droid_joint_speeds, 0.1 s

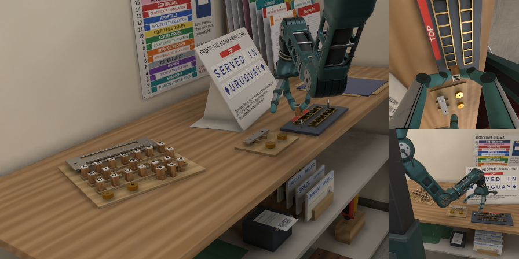R joints 47 25 92 1 -90 170, 375 -331 70, -22 9 -97, -77 60 22, 80, tips 0 -12 151, 17 10 151, -98 57 135. Torso joints 664. Base. Camera -237 947 519, 59 -74 -34, -80 -60 -8

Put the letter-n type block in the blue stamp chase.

[-0.02, -0.04, -0.13, -0.01, 0.17, 0.01, 0.56, 0.000, 0.000, 0.000, 0.000, 0.000, 0.000, 0.000, 0.000, 0.000, 0.000, 0.000, 0.000, 0.00]
